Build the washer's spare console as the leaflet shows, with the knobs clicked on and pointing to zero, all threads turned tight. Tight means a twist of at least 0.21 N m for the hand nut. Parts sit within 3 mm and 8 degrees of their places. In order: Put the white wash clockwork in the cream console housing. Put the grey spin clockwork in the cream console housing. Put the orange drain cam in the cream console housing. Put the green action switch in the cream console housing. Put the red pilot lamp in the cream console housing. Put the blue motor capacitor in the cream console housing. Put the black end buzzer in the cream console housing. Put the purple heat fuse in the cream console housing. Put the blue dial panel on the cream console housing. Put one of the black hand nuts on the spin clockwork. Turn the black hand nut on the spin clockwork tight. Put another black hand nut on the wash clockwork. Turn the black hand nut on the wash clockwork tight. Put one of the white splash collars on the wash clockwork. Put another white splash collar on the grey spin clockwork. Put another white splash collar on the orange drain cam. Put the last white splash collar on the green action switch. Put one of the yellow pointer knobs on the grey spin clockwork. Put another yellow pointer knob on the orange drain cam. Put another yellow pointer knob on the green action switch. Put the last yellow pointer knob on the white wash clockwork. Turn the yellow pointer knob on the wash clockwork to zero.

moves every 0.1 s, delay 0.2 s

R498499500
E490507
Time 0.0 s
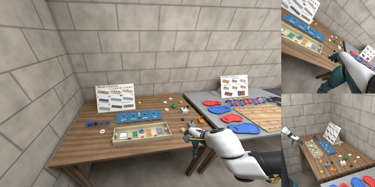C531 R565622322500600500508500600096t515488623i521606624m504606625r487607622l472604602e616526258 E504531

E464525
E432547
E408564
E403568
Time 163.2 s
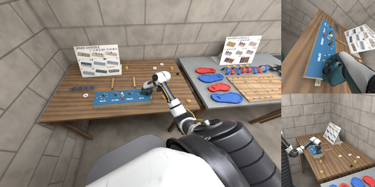C552 R514659373501600500401501514025t515526624i524566626m506566626r490540566l478539559e557621297 E475552

R500499498500545500500t501519495i498492497m500491497r500500497l501500497
R500498498500555500500t502519494i499491497m500492497l501501497
R499498498500556500500t503518495i499490497m500491497r500500497
R498498499501555500500t504517495r500500497l501501498
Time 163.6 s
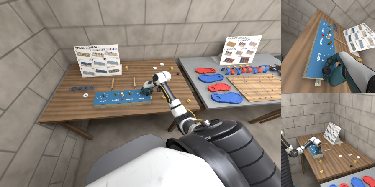C552 R514659373501600500406501535022t514527624i524565625m506565625r490540564l478539558e559623292 E475552

R498498499501554500500l500500498
R498498499500554500500r500500497l500500498
R499498499500555499500
R499498499500557499500t504517495r500501497l500501498
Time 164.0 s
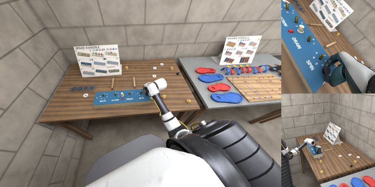C552 R514659374500600500459500591022t514528624i524565625m506565625r490540561l479540555e547631279 E475552

R498498499500559499500
R498498499500560499500
R498498500500561499500i498490497r500501499l500501499
R498498500500561499500
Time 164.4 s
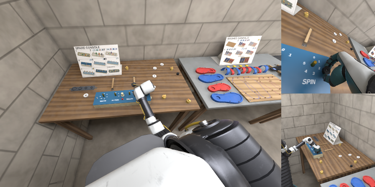C552 R514659374499600500538501592022t515528624i525565625m506564625r490541558l478541552e526631276 E475552

R498497500499562499500
R499497500499553499500t504518495r499501499l500500499
R499497500500530499500
hold
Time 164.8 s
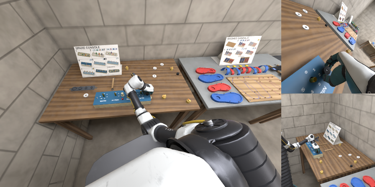C552 R514659374499600500596501530022t515528624i524565625m506564625r490542557l478542552e514623290 E475552

hold
hold
R500497500499502500500t503515496i498492498m499493497
R500496501499503500500t501506499i499497499m500497499
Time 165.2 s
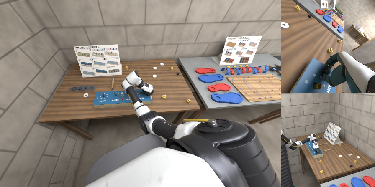C552 R514659374500600500600500504022t515528624i524565625m506564625r489542556l478542551e512619296 E475552

R500496501500500500500t500499500i500501500m500501500
R500497500500492500500t500497500i501503500m501503500
R499497500500472501500t501497500i501504500m500503500
R499498499500453501500i500503500
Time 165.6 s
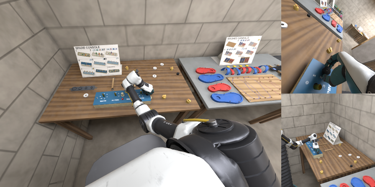C552 R514658374500600499600500502024t514526624i524566625m506565625r489542556l478542551e512618297 E475552

R500499498501443500500t501500500m500501500
R500499497501440500500m500502500r500499501l500499501
R500498498501440500500r501497503
R500498499501440500500r500499506l501498505
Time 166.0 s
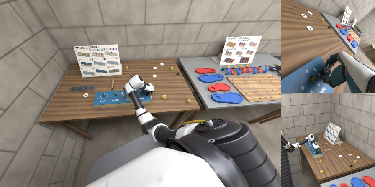C552 R514658374499600499582501557030t515524624i524569625m506568625r489542556l478542551e517626285 E475552

R499499499501442501500r500500505l501500504
R499499499500444501500t499500500l501500503
R499499499500445501500r500500502l500500503
R499498499500445501500r500499503l500500502
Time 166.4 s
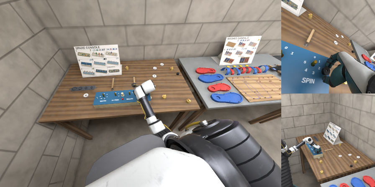C552 R514658374500600499512501599030t516524624i524569625m506570625r490541561l478540555e532632276 E475552

R499498499500445501500l500500502
R499498499500445501500r500500502
R499499499499446501500t500505500i500495500m500495500l501499502
R499498500499444501500r500500501
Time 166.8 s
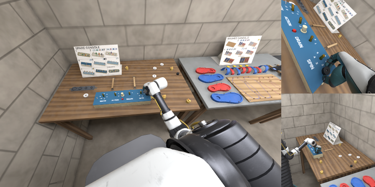C552 R514658374501600500437501577030t515524624i524569625m506570625r490540565l478540558e553628283 E475552

R499498500499451502500t500505500i500495500m500495500
R500497500499471502500t500501500i499499500m500499500
R500498499499497501500t500509498i499496499m500497499r500500499l500500499
R500499498499527500500t500516495i499493497m500494497r500500497l500500497
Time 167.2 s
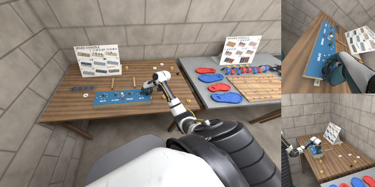C552 R514658374500600501401500513024t515526625i524566626m506566626r490540566l479539559e557620298 E475552

R500499498499548500500t500514496i499493498m500495498l501500497
R499498498500556500500r500500497
R498498499500556500500t503514496i498492498m500494498r500500497l501501498
R498498500500554500500t503516495i498491497m500493497l500500498
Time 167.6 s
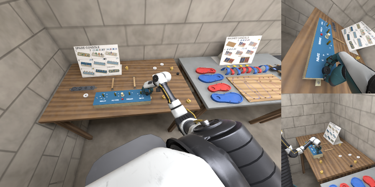C552 R514659374500600499408500539022t514528624i524566625m506565625r490540564l479539557e560623292 E475552

R498498500500554499500t504517495i498490497m500492497r500500497l500500498
R499498500500555499500r500501497l500500498
R499498500500556499500i499491498l500501498
R499498500500557498500
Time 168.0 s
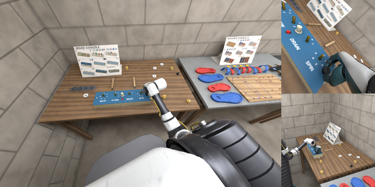C552 R514659374499600499463500593021t514528624i524565625m506564625r490540561l479539555e547631279 E475552

R498498500499559498500t503518495m499494498r500501498l500501498
R498498500499561499500
R498498501500562499500
R499498500500562498500r500501499l500501499
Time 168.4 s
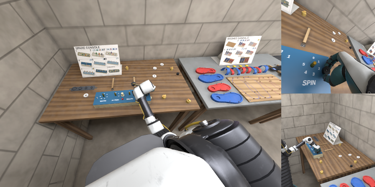C552 R514659374499600499542501591021t514528624i525565625m506564625r490541558l478541552e526631277 E475552

R499498500499561499500
R499497500499549499500t503509498i499496499m500497499
R500497500499527499500t501500500i500499500m500499500r500499501l500499501
R500497500499508499500t501498500i500502500m500502500
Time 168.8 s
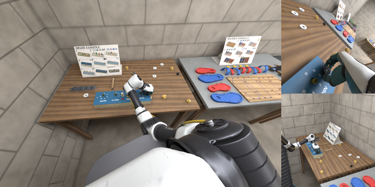C552 R514659374499600500594501535021t513528624i524564625m505564625r490542556l478541551e514622292 E475552

R499497499499498500500t501496500i500504500m500504500
R499497499499483500500i500504500
R499498499500462501500
R499499498500446500500i500502500r500500501l501500501
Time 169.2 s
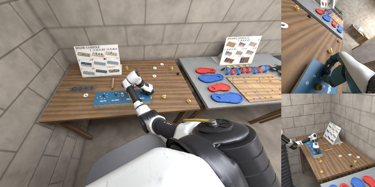C552 R514658374500600500600500504026t513525624i524566625m505567625r490541557l478541552e512618296 E475552

R500498497500441500500t501500500m501501500r500498503l501499504
R500498498500440500500i499501500r500499506l500499503
R500499499501440500500t502501500
R500499499501442501500l501499503
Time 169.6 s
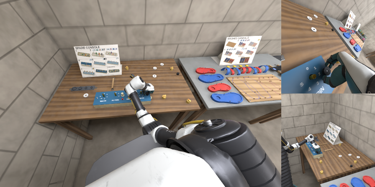C552 R514658374499600499576501565031t513523624i524569625m506569625r491540559l478540553e518627283 E475552

R499499499501442501500r500500502
R499498499501443501500r500500502
R499498499500445501500l500500502
R499498499500445501500r500501501
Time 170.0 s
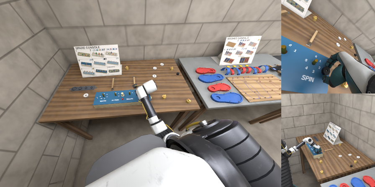C552 R514658374500600499502501600030t515524624i524570625m506569625r490540564l479539557e535632276 E475552

R499499499500445501500
R499498500499445501500t500504500i500495500m500496500r500500501l500500501
R499498500499444501500m500495500
R499498500499444501500t500504500i500494500m500495500
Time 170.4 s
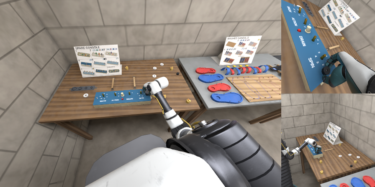C552 R514658374501600500430500571030t515524624i524570625m506569625r491540565l479539559e555627284 E475552

R499498499499460502500t500501500i500498500m500499500
R499497499499483501500t500508498i499495499m500497499r499500499l500501499
R500498498500513500500t501515496i499493498m500495498r500500497l501500497
R500499498500539500500t501519495i499490497m500493497r500500497l501500497
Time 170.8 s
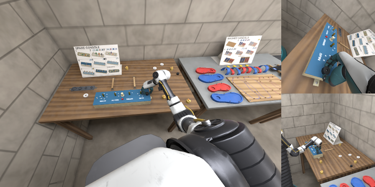C552 R514658374500600500400500508024t515526625i524566626m506565625r491540566l479539560e557620299 E475552

R500498498500553500500r500500497l501500497
R499498498500557500500t503518495i498489497m499492497r500500497l501500497
R498498499500556500500m499491497r500500497
R498498499500555500500r500500497l500500498
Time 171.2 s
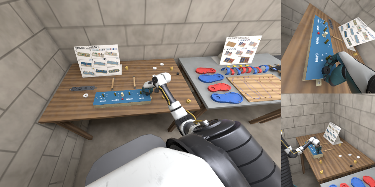C552 R514659374500600499412501548021t514529624i524566626m507565625r490540563l479539556e559624290 E475552

R498498500500555499500t504518495r500500497l500500498
R499498500500555499500
R499498500500555499500t504519494r500501498l500501498
R498498500500557499500
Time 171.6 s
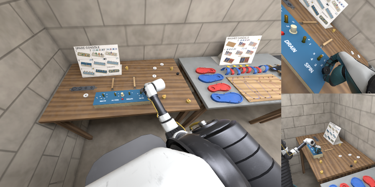C552 R514659374499600499463501593021t514528624i523565626m506564625r491540560l479539554e543631278 E475552

R498498500500560498500
R498498500500561498500t504519494m500493497r499501499l500501499
R498498500500562499500
R498498501500562499500
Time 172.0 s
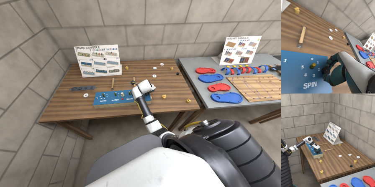C552 R514659374499600499552501586021t514528624i523565626m506563625r491540557l479540552e524630278 E475552

R499498501499559499500r500502499l500501500
R499497501499537499500
R499497501500515499500
hold
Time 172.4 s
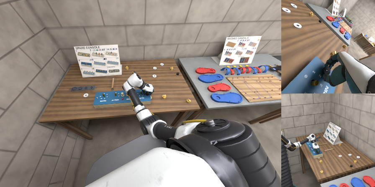C552 R514659374499600500597501525021t513528624i523565626m506564625r490541557l478541551e513621294 E475552

R500497500t507519494
hold
hold
R499498499
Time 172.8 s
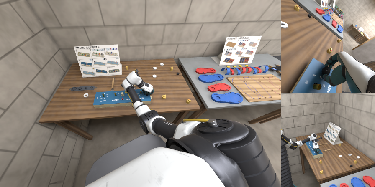C552 R514659374500600500600500503021t513528624i523565626m506564625r490543556l478542551e512618297 E475552

hold
hold
hold
R499498499
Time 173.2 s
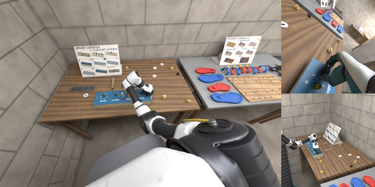C552 R514659373500600500600500503021t515528624i523565626m506564625r490543556l478542551e512619296 E475552

hold
hold
hold
hold
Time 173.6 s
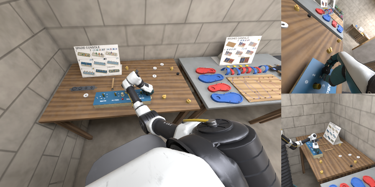C552 R514659373500600500600500503021t515528624i523565626m506564625r490543556l478542551e512619296 E475552

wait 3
R500498500500501500500t503515496i499490497m500495498
R500497502t501506499i500496499m500498499
R500497502500499500500t500499500i500501500m500501500
R500497501500492500500t501497500i500503500m500503500
R500498501501472500500t501496500i500504500m500504500
R499499499500453500500
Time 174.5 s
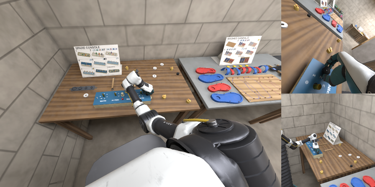C552 R514659374500600499600500503023t514527624i524566626m506565625r490543556l478542551e512618297 E475552

R500498497500443500500t500499500
R500497497501440500500i500501500m500501500r500498503l500499501
R500498498501439500500r500498507l501498505
R500499499501440500500l500499504
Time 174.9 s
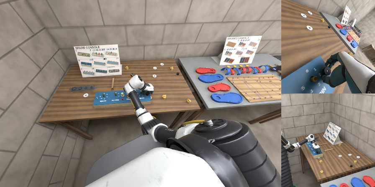C552 R514658374499600499583501556031t515523624i524570626m506568625r490543556l478542551e517626285 E475552

R500499500501442500500i500499499r500500503l501498504
R500499500500444500500m500501500r500500502l501498503
R499498499500445501500r500500502l501499503
R499498499500446501500
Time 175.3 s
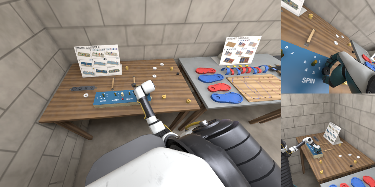C552 R514658374500600499521501598031t515524624i524570626m506569625r490541562l478540555e532632276 E475552

R499498499500445501500r500500502
R499499499499445501500l500500501
R499499499499445501500t500505500i500496500m500496500l500500501
R500498499499445501500
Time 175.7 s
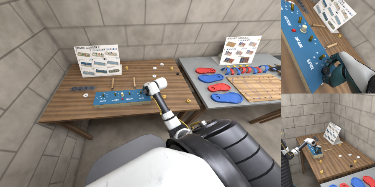C552 R514658374501600500437501578031t515523624i524569625m506570625r490541565l479539558e553628283 E475552

R500498499499451501500t500505500i500496500m500496500
R499498499499470501500t499499500i500501500m500496500
R499498499499496501500t500503499i500499500m500499500
R500499498499527500500t500511497i499496499m500497499r500500499l500501499
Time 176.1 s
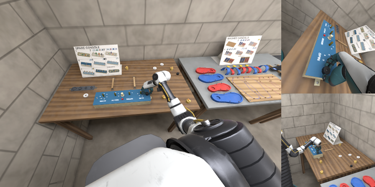C552 R514659374501600501401501513025t516526625i524567625m506566625r490541566l479539559e557620297 E475552

R500499498500548500500t501514496i499494498m500497498r500500497l501500497
R499498498500556500500t502512497m500496498l501500497
R498498498501556500500t503513497i499493499m500495498r500500497l501500497
R498498499501555500500t504514496i499492498m500494497r500500497l500500498
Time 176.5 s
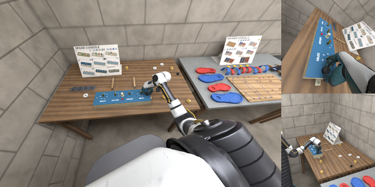C552 R514659374501600499404501529023t514528624i524566625m506565625r490541565l479539559e559623292 E475552

R498498499501554500500t504517495i499491498m500493497l500500498
R498498500500555500500r500500497l500500498
R498498500500556499500l500501498
R498498500500558499500m500494498r500501497l500501498
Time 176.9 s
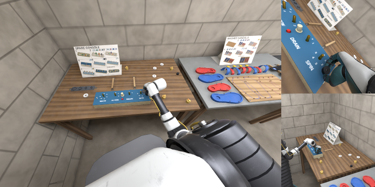C552 R514659374500600499462501592022t514528624i524566625m506564624r490540561l479539555e546631279 E475552

R497498500501560499500
R497498501501562499500
R498498501500561499500t505518495r499501498l500501499
R498498502500562499500
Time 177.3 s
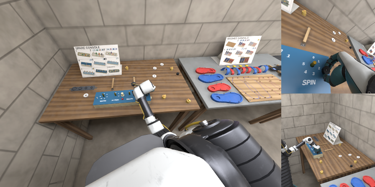C552 R514659374499600499542501591021t513528624i524565625m506564624r490541558l479540552e525631277 E475552

R498498502500562499500
R499497502500550499500t504509498i499496499m500497499
R500496502500527499500t501500500i501500500m500499500r501500501l500499501
Rt500498500i500502500m500502500
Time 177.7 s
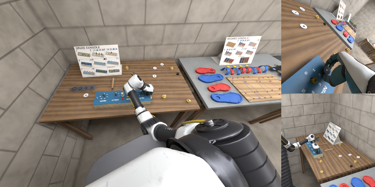C552 R514659374499600500597501525021t513528624i524565625m506564624r490542556l478541551e514622292 E475552

R500496501500499499500t501497500i500504500m500503500
R499497500500483500500
R499498499500461500500t501500500i500502500
R500498498500446500500
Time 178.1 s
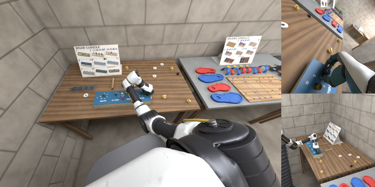C552 R514658374500600500600500503027t512525624i524567625m506567625r491542557l478540552e512618297 E475552

R500498497500442500500t501500500r499499502l501500502
R500498498500441500500
R500499499501439500500
R500498500501440501500m500501500r500500502l500500502
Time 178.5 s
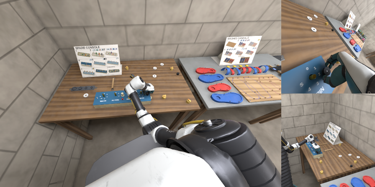C552 R514658374500600499582501557029t513524624i524569625m506568625r491542557l478540552e518627283 E475552

R499498499501444501500t501500500r500499503
R499498499500445501500r500500502
R499498499500445501500m501501500r500500502l500500502
R499498500500444501500r500500502l501499503
